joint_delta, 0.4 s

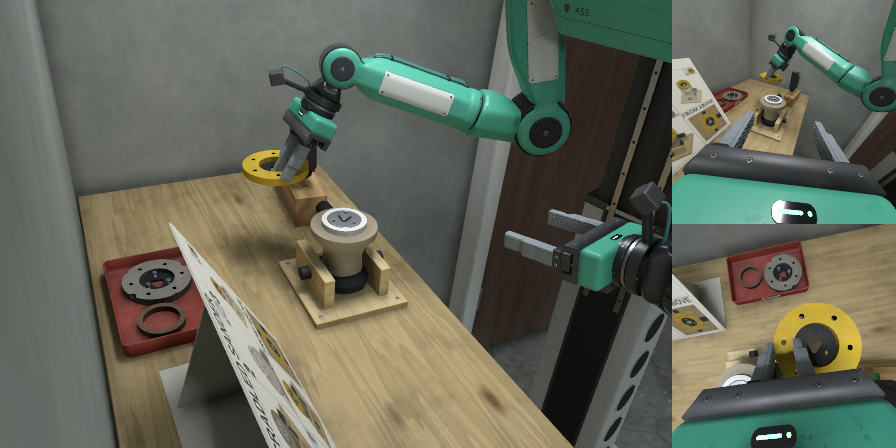R joints -13 -11 36 124 9 -80 158, 378 -434 210, 46 -14 -88, -26 -96 1, 27. L joints -18 25 -22 118 93 -61 97, 300 28 292, -1 -99 -17, -100 0 0, 85. Torso joints 931. Base. Camera 954 380 710, -56 -65 -52, -77 63 4

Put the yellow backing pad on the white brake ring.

R372514338592487522568473 B500500500
